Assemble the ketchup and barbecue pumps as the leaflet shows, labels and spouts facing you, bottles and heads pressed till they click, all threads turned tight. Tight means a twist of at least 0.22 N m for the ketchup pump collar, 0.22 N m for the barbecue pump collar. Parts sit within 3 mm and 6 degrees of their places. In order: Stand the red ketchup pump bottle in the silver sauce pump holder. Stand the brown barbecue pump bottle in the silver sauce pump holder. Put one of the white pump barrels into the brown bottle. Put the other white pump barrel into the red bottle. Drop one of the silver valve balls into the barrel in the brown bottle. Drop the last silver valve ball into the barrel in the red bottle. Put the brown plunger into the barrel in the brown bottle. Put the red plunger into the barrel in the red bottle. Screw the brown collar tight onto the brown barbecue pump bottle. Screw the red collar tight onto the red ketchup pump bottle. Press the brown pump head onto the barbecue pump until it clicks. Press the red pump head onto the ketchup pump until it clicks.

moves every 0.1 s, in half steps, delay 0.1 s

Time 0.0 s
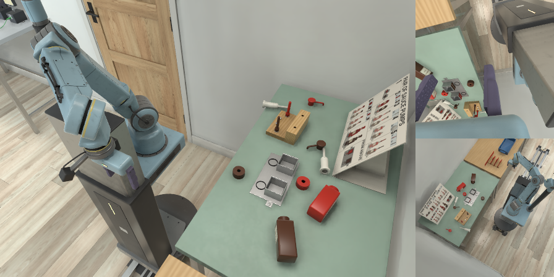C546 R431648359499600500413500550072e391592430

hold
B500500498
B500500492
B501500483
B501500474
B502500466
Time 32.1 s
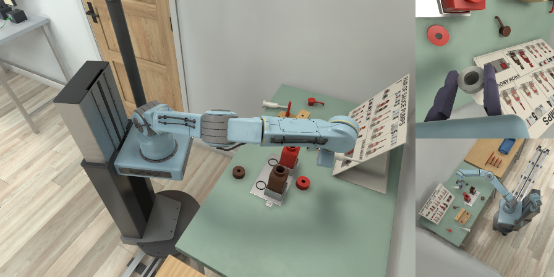C546 R588678409512580558538442572036e500636389

R474424494552568542500e450482468
R464438488554564543500e436480460
R450458480556560544500e418480453
R437478475558556544500e405482447
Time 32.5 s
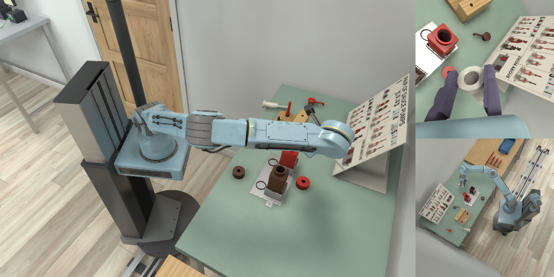C546 R583664408522562575577442525036e491632384

R430488470560552543500
R426492469561546541500
R426494469564542540500
R431494468563536538500
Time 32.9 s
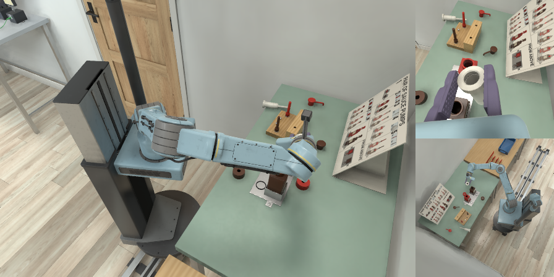C546 R568661402539536585591471471036e470629374

R455496478541522522500
hold
hold
hold
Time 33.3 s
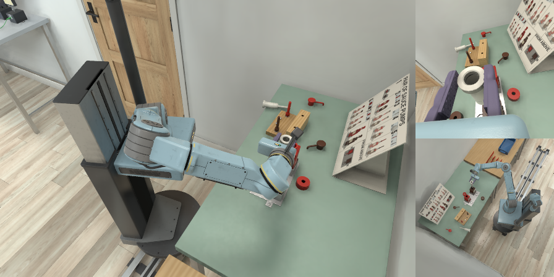C546 R559660398549517585587500450036e457628370

R500518500
R501540503498500499500e503524486
R502564501e504538478
R500578500e507546477
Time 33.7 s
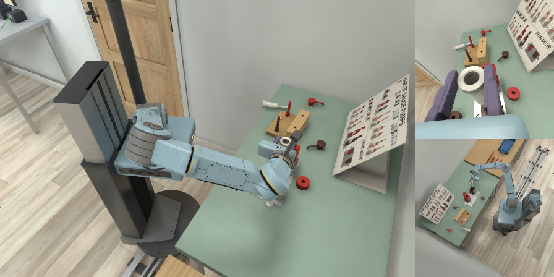C546 R559664398549518585587499450036e457630368

R500578500
R500564500
R500556500
R500550500
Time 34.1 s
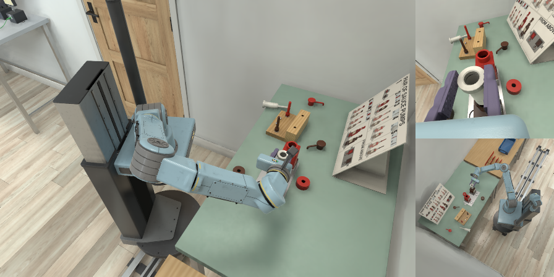C546 R559680398549518585587499450036e459640364

R500548500
R500548500
R500542500
R500532500498500499513
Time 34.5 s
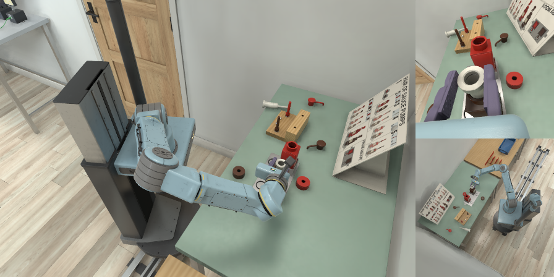C546 R559691398549518585587499450036e461646362

R500518500
hold
hold
hold
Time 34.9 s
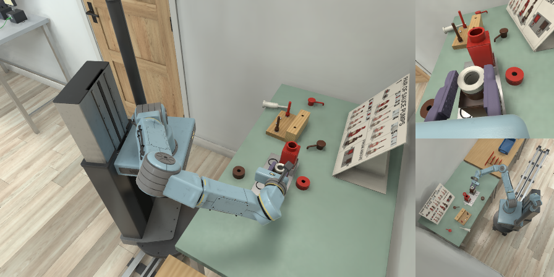C546 R559695398549518585587498450036e461649361

hold
hold
hold
hold
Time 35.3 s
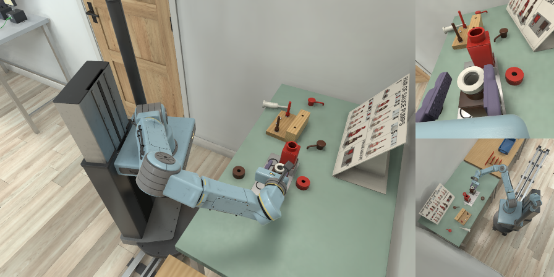C546 R559695398549518585587498450049e461649361

R503498497
R506496496
R505498498e503508497
R503498499
hold
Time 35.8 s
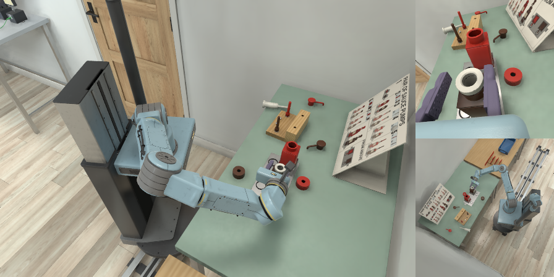C546 R560695398549518585587498450049e462649361

hold
R500470500
R499444508499496502500
R498458555486482507500
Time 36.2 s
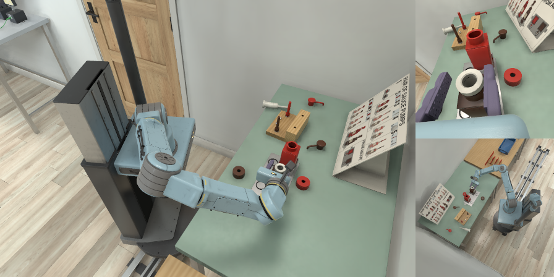C546 R560690398549518585587498450049e461645362

R498492604473466513500
R496508625465458512500e570438558
R494508624463456511506e573442565
R494506620462456509500e574442574
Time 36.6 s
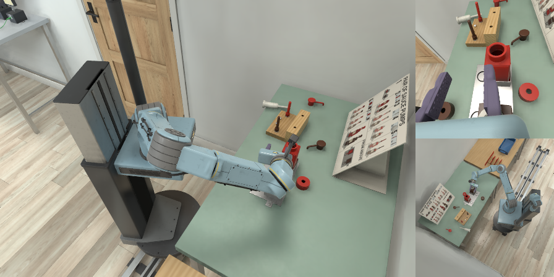C546 R559688419524539589597498474049e475631374

R495506623464456505500
R494506618463458502500
R495506621461456500500
R498506620463458496500
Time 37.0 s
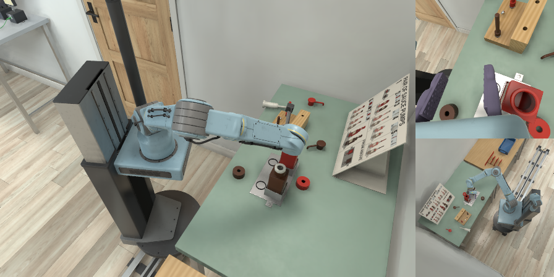C546 R558689442498561579600498503055e487622388

R498506615464458492500e557470600
R499506611463458490500e551476600
R501508612465458486500
R501514612467458485500
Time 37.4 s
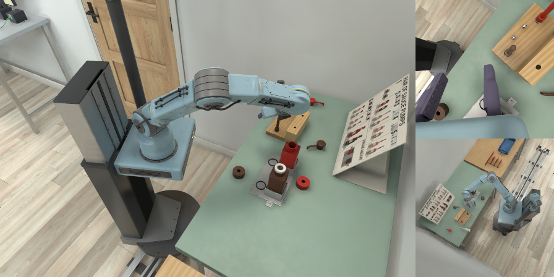C546 R558691471479583552592499539055e503614417

R500522610468458483500
R503532607469458479500
R504538605471458476500e534508606
R506548605472458472500e531514607
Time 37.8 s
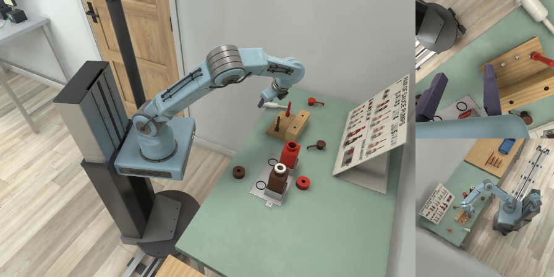C546 R559695492478594527577500564055e509613435

R506556604475458471500e526520609
R507560602478458468500e520524609
R508564604481456467500
R510564605483458466500
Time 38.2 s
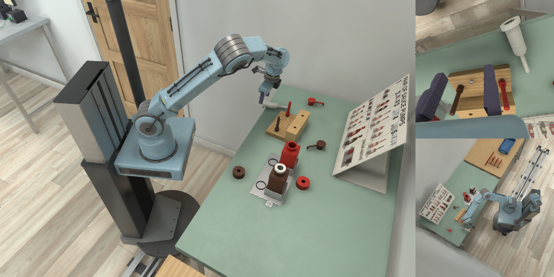C546 R560708517497600502549500587055e516619465

R509558596487462467500
R504536560492476477500
R501512520
hold
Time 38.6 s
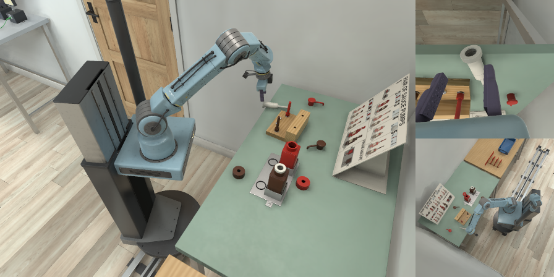C546 R561718534516599495528501596055e516623479

hold
R503532499
R504562495
R502564494e524534505
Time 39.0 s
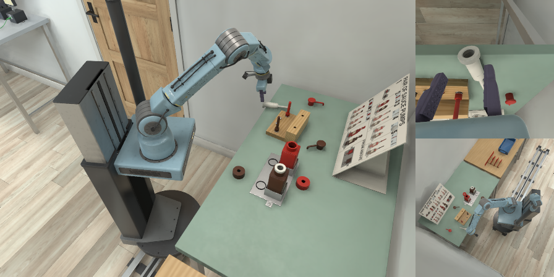C546 R562723533517598495528500596055e518626481

R498544495
R497526492
R497512490
hold
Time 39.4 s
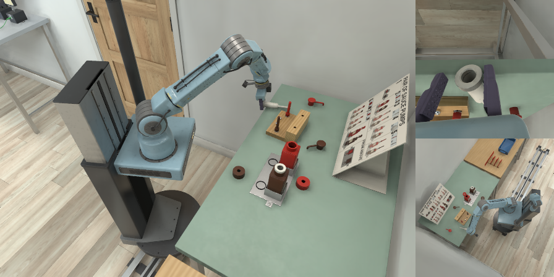C546 R562731532517598495528500596055e520629480

hold
hold
R500500500500500500474
hold
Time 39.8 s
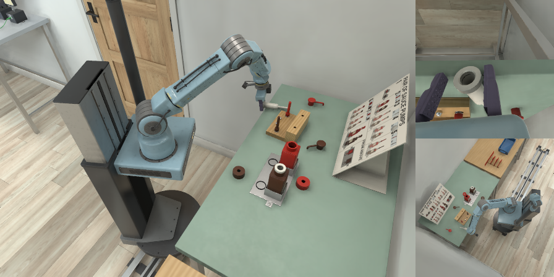C546 R562731532517598495528500596055e520629480

hold
hold
hold
hold
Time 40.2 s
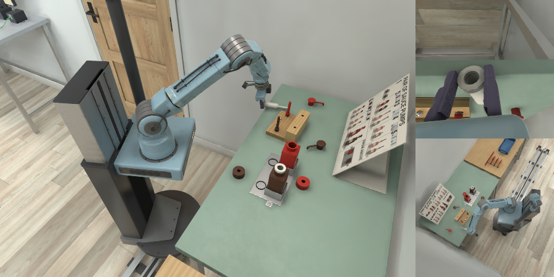C546 R562731532517598495528500596036e520629480

hold
R500500500500500500490
hold
hold
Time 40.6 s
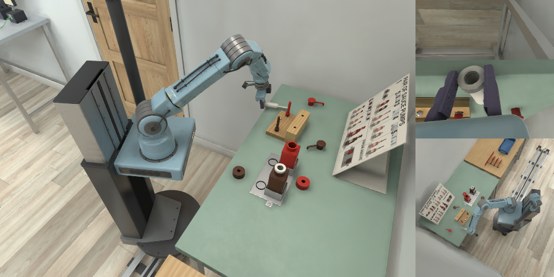C546 R562731532517598495528500596036e520629480

hold
hold
R500466500
R499430497
R500408483493490502500
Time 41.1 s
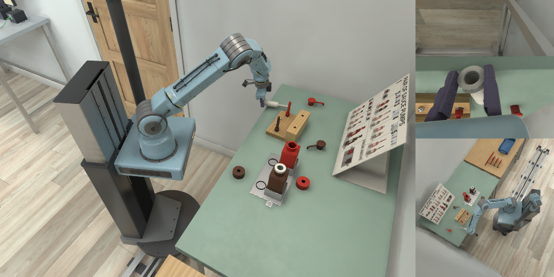C546 R562724531517598495528500596036e517625479

R502408462483478504500e475456471
R503420432470460510500e480464464
R505434405460446514500e479468470
R506442393454442518500e478468480
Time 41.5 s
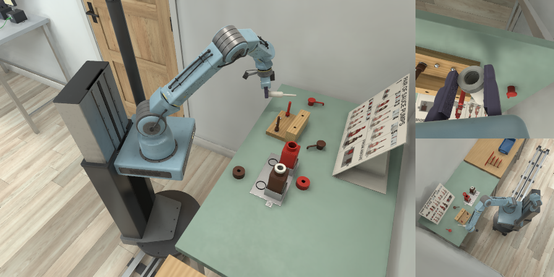C546 R562708521514597483506516598036e513618474

R505442390451442521500e475468488
R506442391451444526500e475472492
R506438386450446530500e474472494
R506438386448452533500e476476495
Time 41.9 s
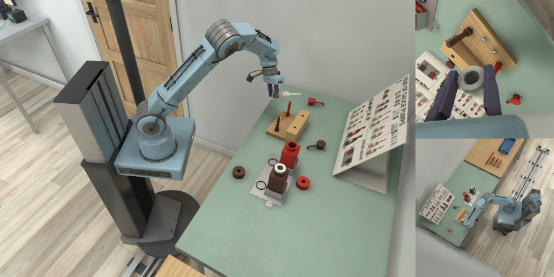C546 R563693494511587452456548576036e506609469

R505436384447456535500
R507436384450460540500
R506436386451464543500
R505436388453470544500
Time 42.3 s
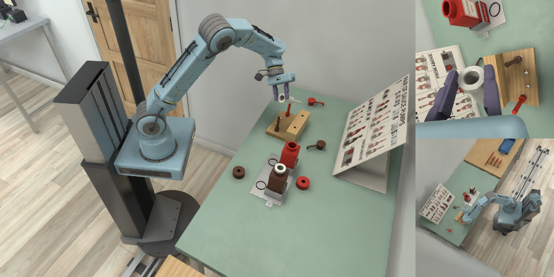C546 R564680469507567426423551538036e502605468

R505434388455476544500
R503434387456482547500
R503434387457488550500
R504434392459494548500
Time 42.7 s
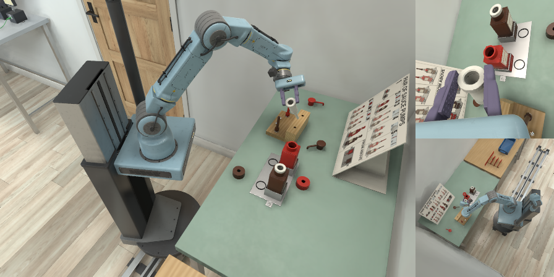C546 R565665445499541409405527513036e499603468

R505438394463498546500
R504468413470500538500e515510489
R503504439481502527500
R502516468490500515500
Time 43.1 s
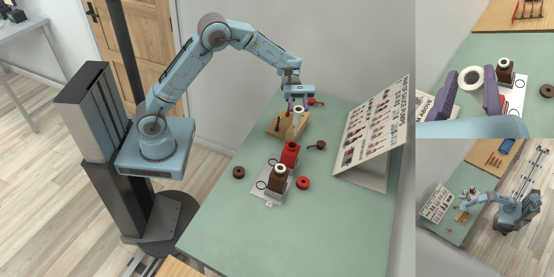C546 R565658426490519402401502510036e502605466

R502508490
hold
R500500500
R500502500
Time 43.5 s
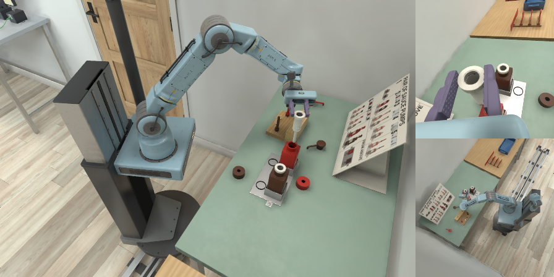C546 R566659425490517402400500510036e503606466

R500514500501500503500
R502534501500500506500
R503558499500500506500
R503576499
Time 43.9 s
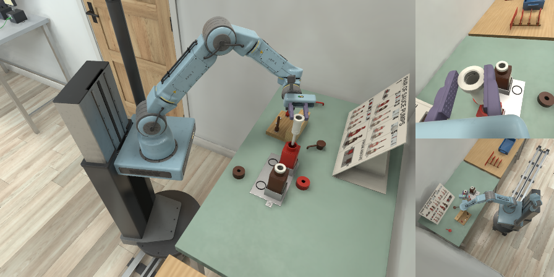C546 R566666425490517402401496510036e506609467

R500578500
R500568500
R500556500
R500552500e524526492
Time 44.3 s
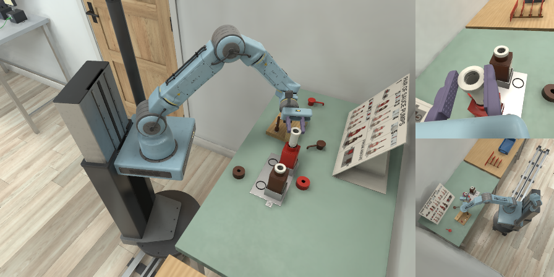C546 R566681425490517402401496510036e513616467

R500550500e523526492
R500546500e521528495
R500542500
R500532500500500500513
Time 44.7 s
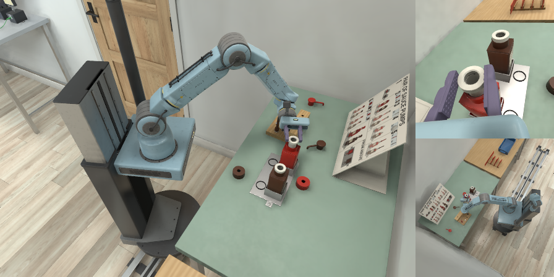C546 R566692425490517402401496510036e518622466

R500520500
hold
hold
hold
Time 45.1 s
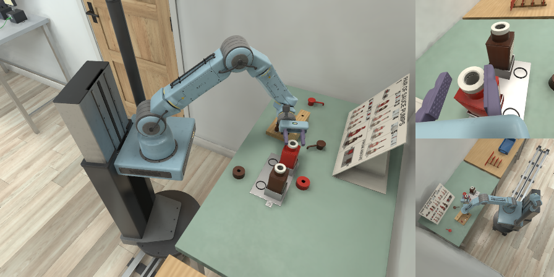C546 R566694425490517402401496510049e519623466

R496498500
R491496501
hold
hold
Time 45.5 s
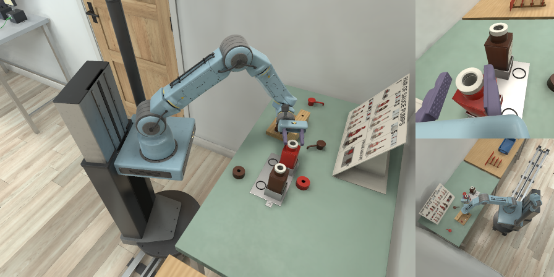C546 R565694425490517402401496510049e518622466

R498500499
R498500499
R500498500
R500476500
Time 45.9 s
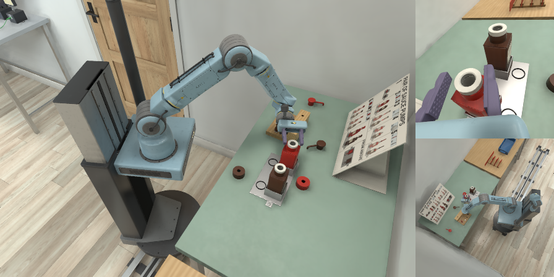C546 R565693425490517402401496510049e518622466

R500448504503500499500
R502456537519508497500
R508488583539516494500
R512508610551520490500e493492495
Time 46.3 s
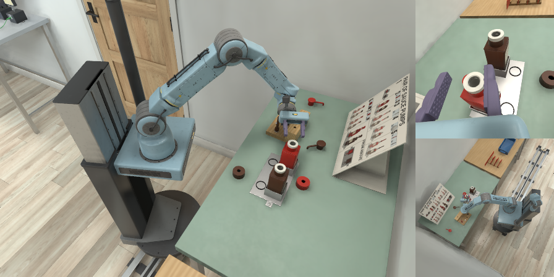C546 R566686434485531406401497515049e514617467

R511510618556520488475e498496488
R512510617557522486500e502498490
R512512617556522483500e504502489
R513522615555522481500e507506481
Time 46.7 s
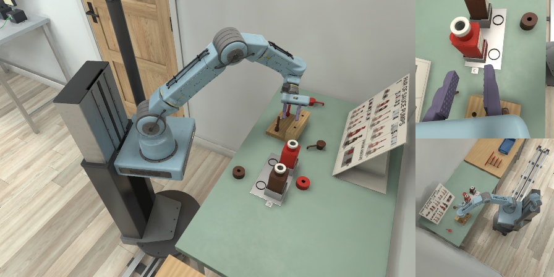C546 R568688456478564427404498527032e513616466

R513536604553522480500
R513556593552522477500
R513570582550522477500
R512576573546520477500
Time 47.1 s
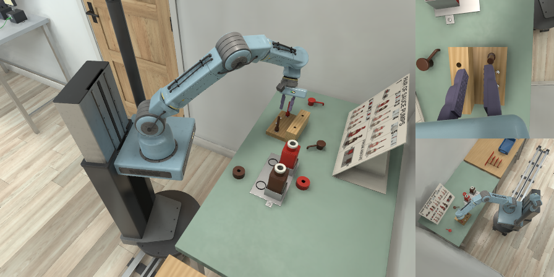C546 R571698478481590460409500541024e516618461

R512578569544518476500
R511576565542518476500
R512568556537518476500
R507544537524512484500e510516474
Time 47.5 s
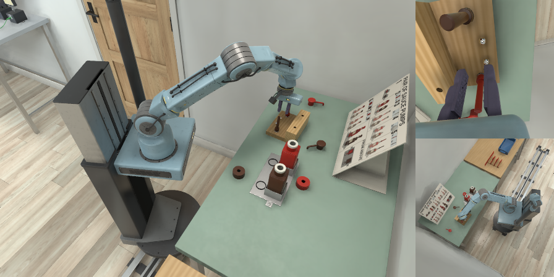C546 R574715494497600495416500554024e520624452

R502518516
R499504502503502497500
hold
hold
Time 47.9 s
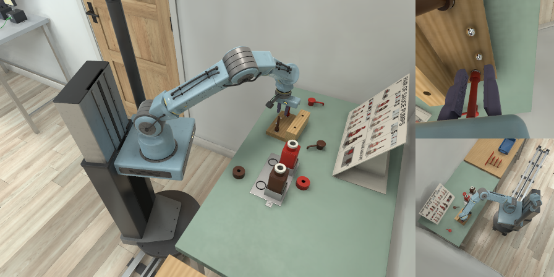C546 R574717496500600499417501556024e521625450

R500532500
R501558498
R503552497
R506524496
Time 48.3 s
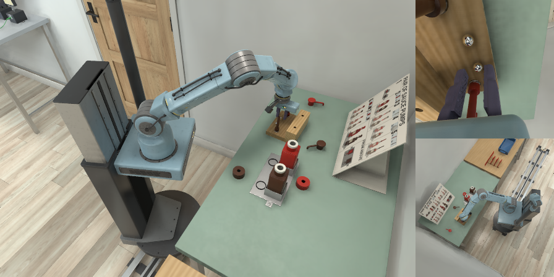C546 R574725496500600499417500556024e523628451

hold
hold
R500500500500500500483
hold
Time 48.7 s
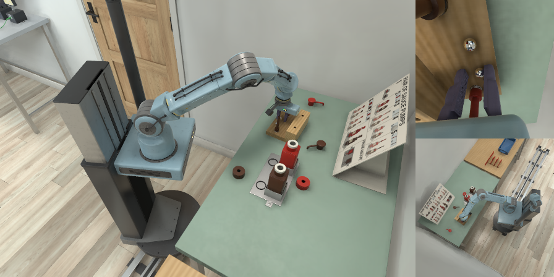C546 R575727496500600499417501556024e524630451

hold
hold
hold
hold
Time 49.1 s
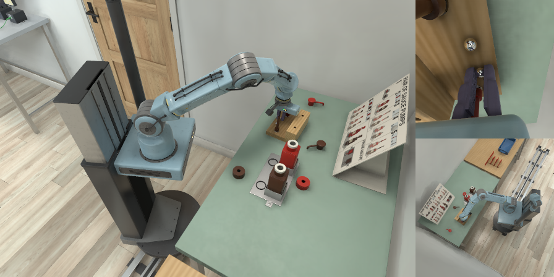C546 R575727496500600499417501556011e524630451

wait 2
R500466500
R499430497
R497406481500504500500
R491402462500512500500
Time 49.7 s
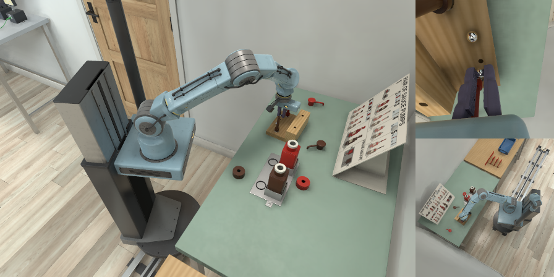C546 R575720496500600499417501556011e522626451

R484412431500522500500e450442452
R479426406499530502500e444444441
R479438391501534503500
R477444390502534501500
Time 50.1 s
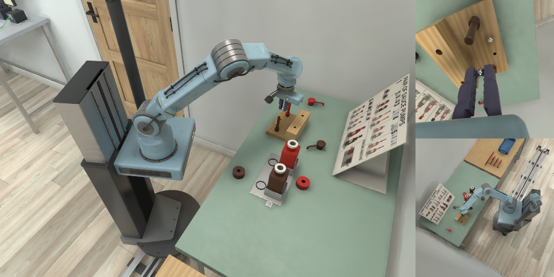C546 R572701482501600499427501568011e511613442

R474456386500534500500
R475470383499534502500
R475484378499536502500
R474492374500536500500e456484453
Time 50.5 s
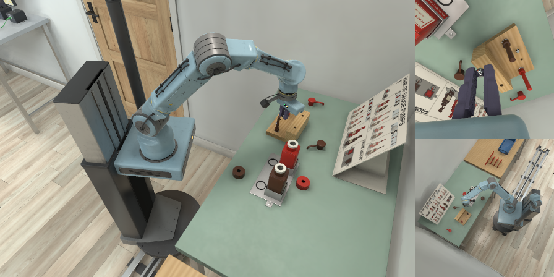C546 R566691457500600500447500585011e498604431

R474498376500534500500e461490452
R474500374500534500500e464492456
R474502376499534502500e469496460
R474500376497534501500e470500460
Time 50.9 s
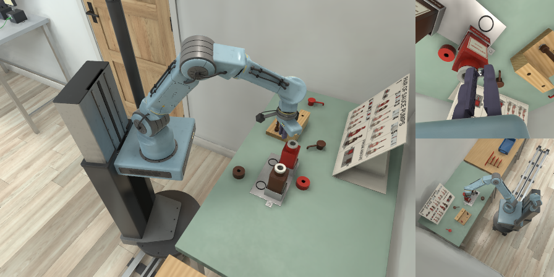C546 R560690429500600500472500596011e488601421

R475500378498534499500
R475500383500532500500
R486500428500520500500
R494500476
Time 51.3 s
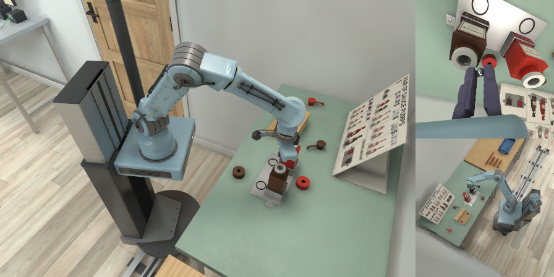C546 R554690400500600500499500600011e482601411

hold
hold
R500512500
R499522502
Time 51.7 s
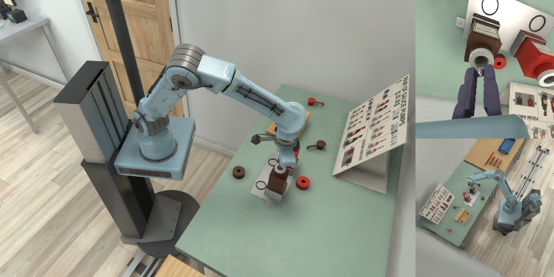C546 R554690400500600499500501600011e482602411

R500524500
R500518500500500500513
hold
R500502500
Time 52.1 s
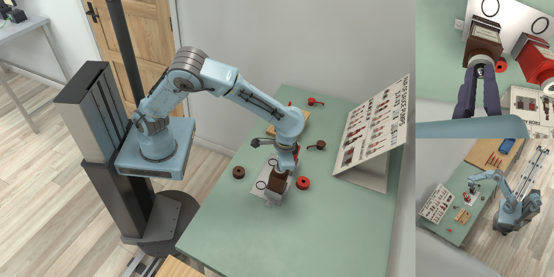C546 R553695400499600500500500600017e484603411

hold
hold
R500498504
R501496509
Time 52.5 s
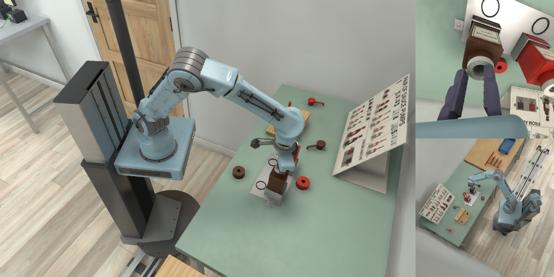C546 R554695400500600500500500600024e484603410

hold
hold
R500500500
hold
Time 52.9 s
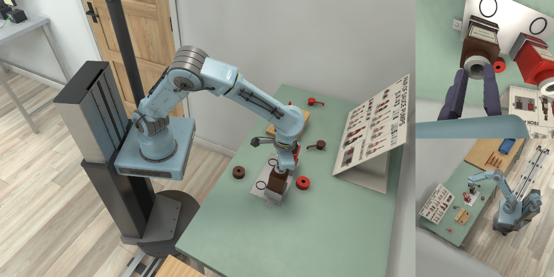C546 R554694401500600499500501600024e484602411

R499498502
R500486500
R501474509500498500500
R507480552500484500500
R517494599500468500500
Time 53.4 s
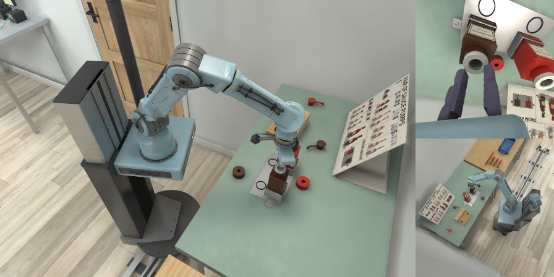C546 R554690405500600500495500600024e483601414

R523500623500462500500
R519500621500462500500e524500533
R519500621500462500500
R519502621500462500500
